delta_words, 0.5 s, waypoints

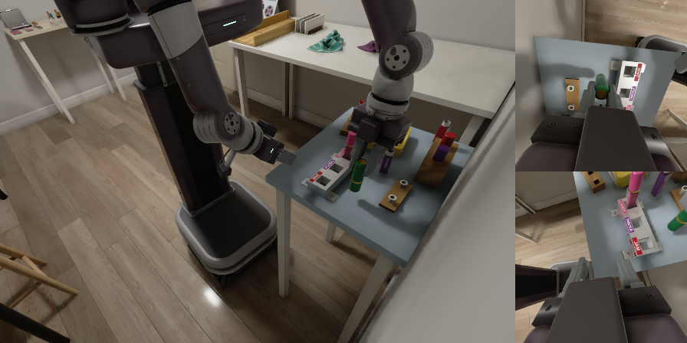R 29 410 499, 53 71 47, 66 1 -75, 54. L 197 392 418, -14 99 -10, -66 -2 75, 24. Base. Camera 490, -5 68 73, 100 7 0

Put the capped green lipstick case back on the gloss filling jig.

R right 0 tipaway 0 L right 1 down 29 near 2 tipnear 1 close 23 B500500500
